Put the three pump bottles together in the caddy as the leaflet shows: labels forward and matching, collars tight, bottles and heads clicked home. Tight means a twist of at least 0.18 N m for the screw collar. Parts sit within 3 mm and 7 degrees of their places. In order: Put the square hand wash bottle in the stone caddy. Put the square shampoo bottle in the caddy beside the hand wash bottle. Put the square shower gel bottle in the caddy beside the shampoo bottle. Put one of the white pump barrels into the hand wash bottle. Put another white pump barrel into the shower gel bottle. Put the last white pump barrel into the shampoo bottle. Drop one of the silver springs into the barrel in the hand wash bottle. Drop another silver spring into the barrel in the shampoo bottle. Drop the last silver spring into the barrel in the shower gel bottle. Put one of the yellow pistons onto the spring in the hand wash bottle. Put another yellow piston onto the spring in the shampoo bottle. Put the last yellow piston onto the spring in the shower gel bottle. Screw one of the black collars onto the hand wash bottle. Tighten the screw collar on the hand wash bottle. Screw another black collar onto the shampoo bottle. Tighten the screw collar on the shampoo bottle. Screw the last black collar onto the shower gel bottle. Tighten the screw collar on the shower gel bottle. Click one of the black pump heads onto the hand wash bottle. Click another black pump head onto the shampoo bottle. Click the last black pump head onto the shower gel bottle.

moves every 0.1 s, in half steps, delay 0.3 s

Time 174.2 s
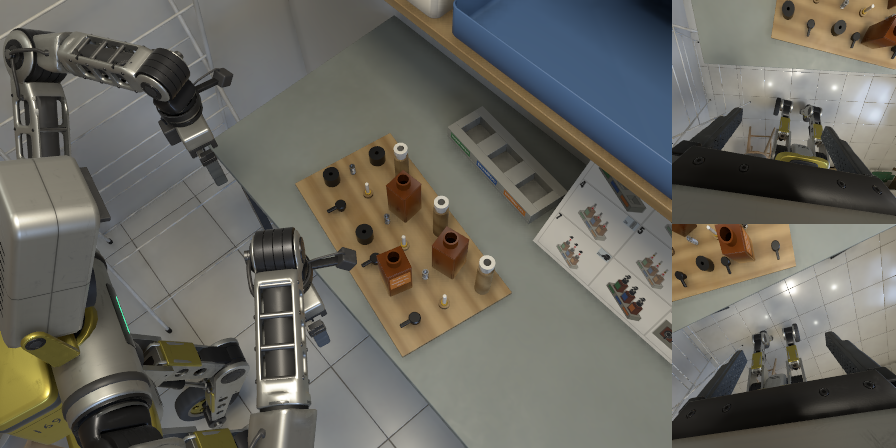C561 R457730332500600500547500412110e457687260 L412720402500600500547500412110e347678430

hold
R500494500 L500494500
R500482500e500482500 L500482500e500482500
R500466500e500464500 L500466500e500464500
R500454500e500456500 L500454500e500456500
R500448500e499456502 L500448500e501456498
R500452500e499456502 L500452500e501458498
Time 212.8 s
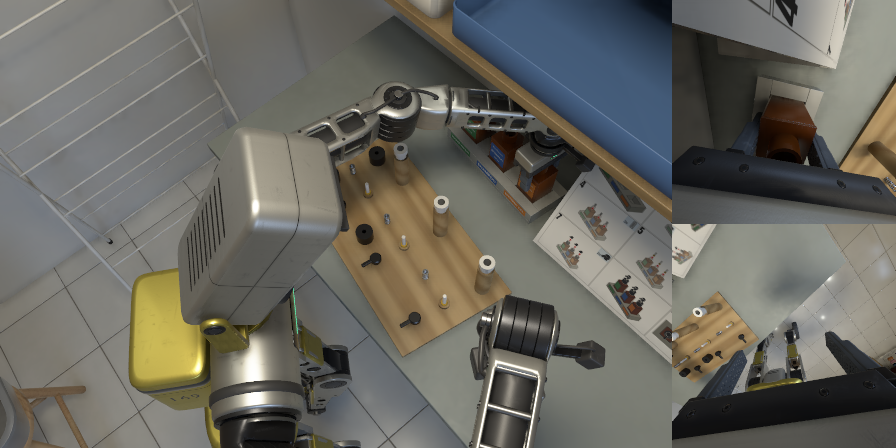C561 R527713298500600500513500401110e502669231 L567784418501600500415501448053e495716417

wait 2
L500480500
L500460500
L500440500
L496430500498502499500
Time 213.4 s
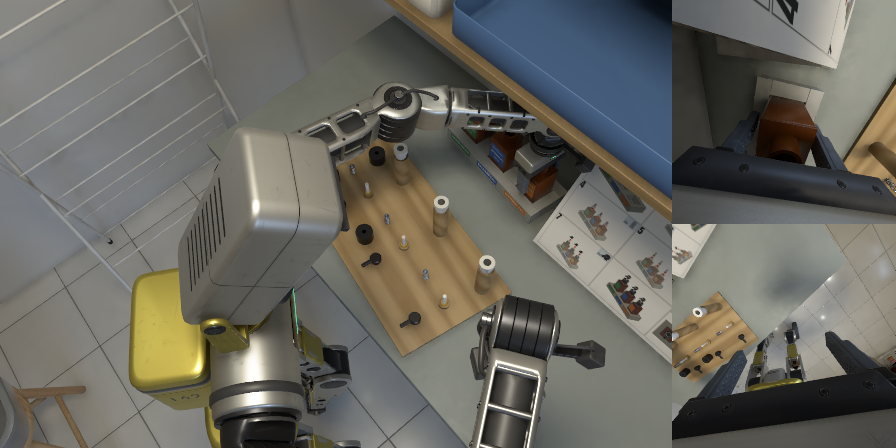C561 R527713298500600500513500401110e502669231 L567785418501600500415500448067e495717417

L482430495488508493500
L463438488477514487492
L440456480469522485500e422488582
L423472470460528485486
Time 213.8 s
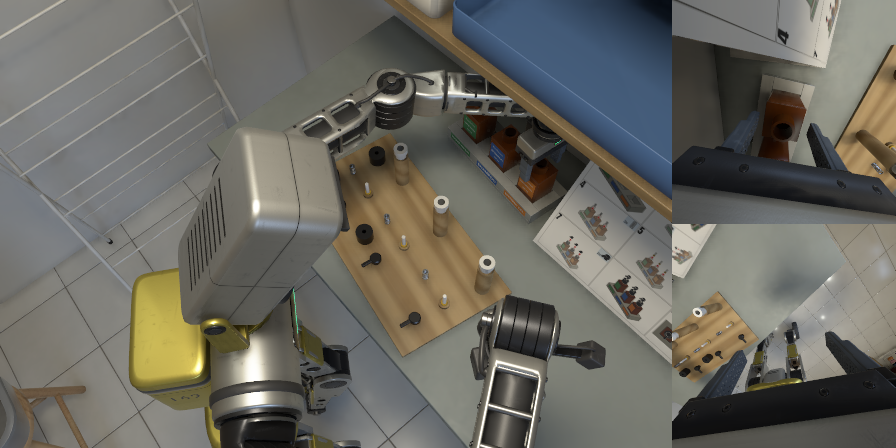C561 R527713298500600500513500401110e502669231 L566771418502600498414501449067e494711420

L404490459452532484500
L387500452445534483500
L379500450443536486500
L382494452446536490500
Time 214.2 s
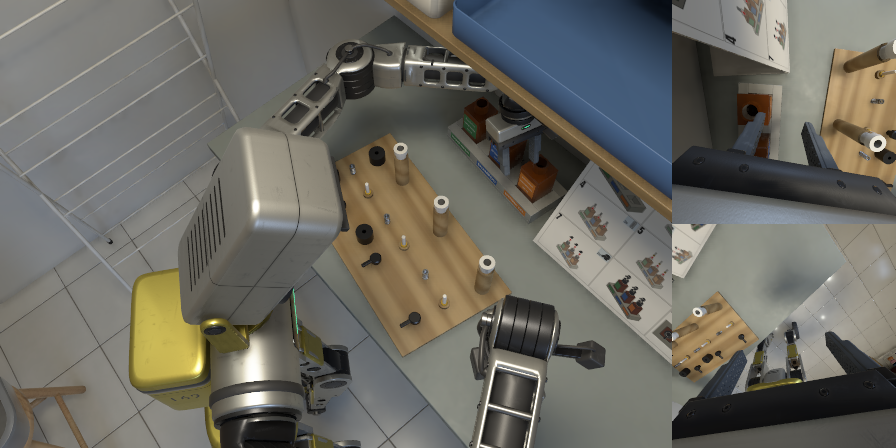C561 R527713298500600500513500401110e502669231 L552762413511595472407500464052e478709437

L402492458451532493500e426502521
L419494468460526498497
L441498478470518499497
L460500485481512501497
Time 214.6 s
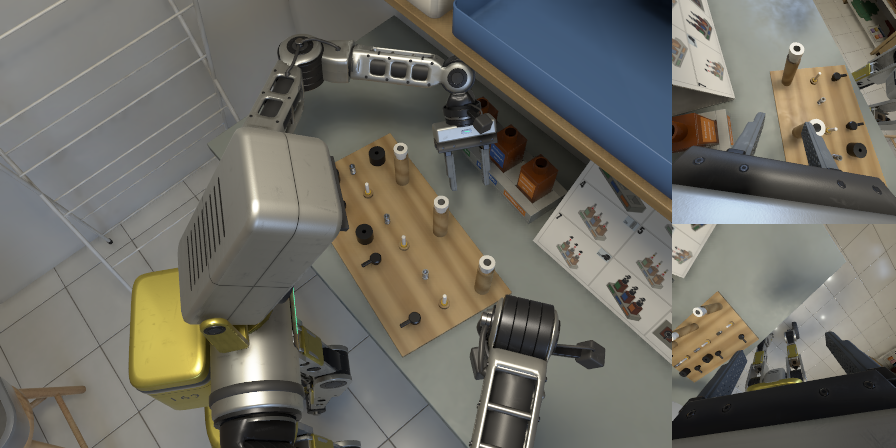C561 R527713298500600500513500401110e502669231 L527762403507576435401500490052e454714448

L481500494490506501500
L495500497
hold
hold
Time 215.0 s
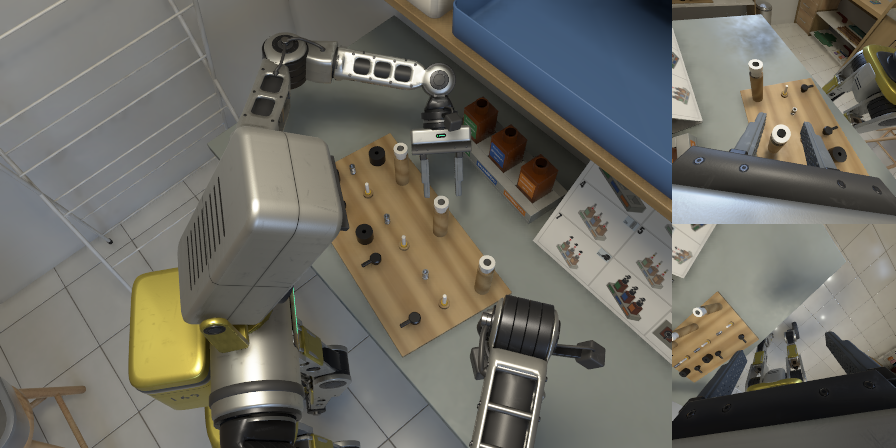C561 R527713298500600500513500401110e502669231 L516761398499562422400500502049e446714450

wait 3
L500518500
L500534500
L500540500
L502534501
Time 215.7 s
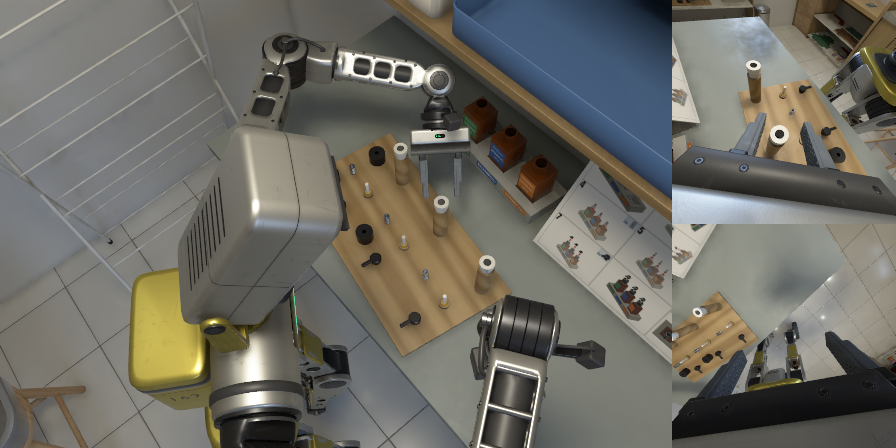C561 R527713298500600500513500401110e502669231 L516761398499562421400500502049e446714450

L500520500
hold
hold
L500500500501500498464
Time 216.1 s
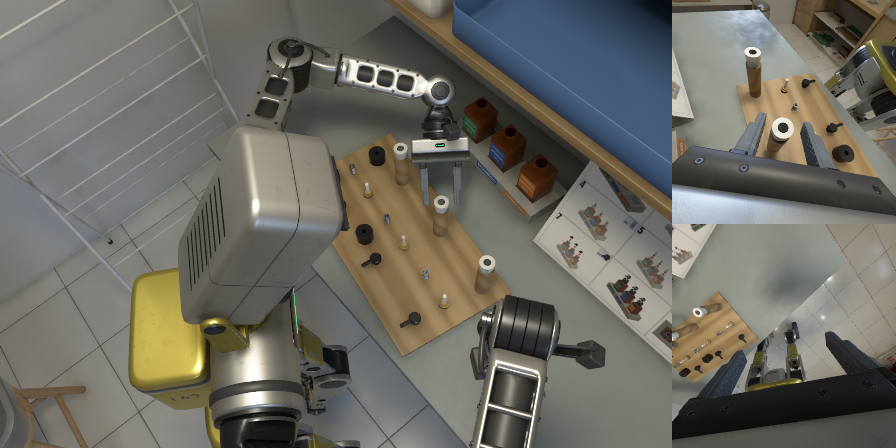C561 R527713298500600500513500401110e502669231 L516769398498561421400500502049e447716449

hold
L500500500500500500500
hold
hold
hold
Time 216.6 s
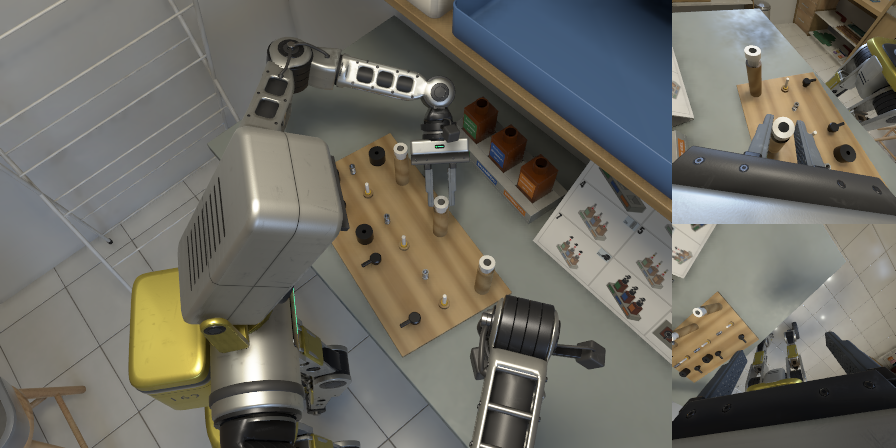C561 R527713298500600500513500401110e502669231 L516769398499562421400501502027e447716449

L500480500
L500458500
L500436500
L500422500
L500416500
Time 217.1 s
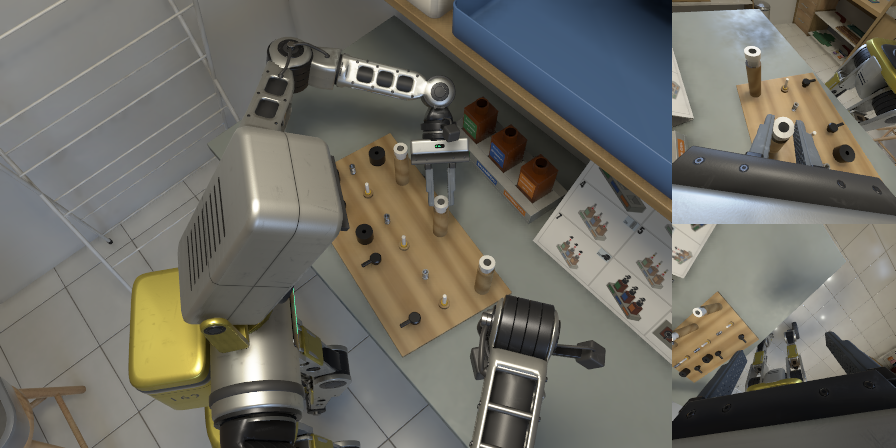C561 R527713298500600500513500401110e502669231 L516768398499562421400500502027e447716449

L500420500
L503436504499498502500
L507454513499492502500
L517468535498480499500
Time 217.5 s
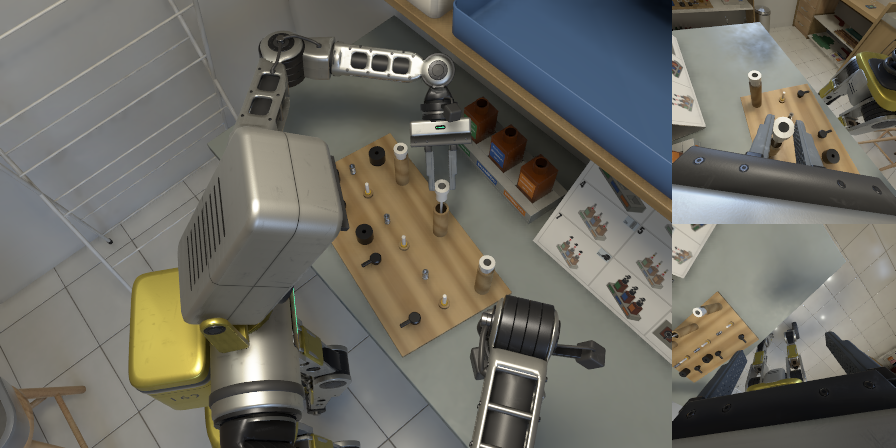C561 R527713298500600500513500401110e502669231 L516752398499562422400500502027e445712450

L529478558498466499500
L545486583498450499500
L555494602500440500500
L559496616500436500500
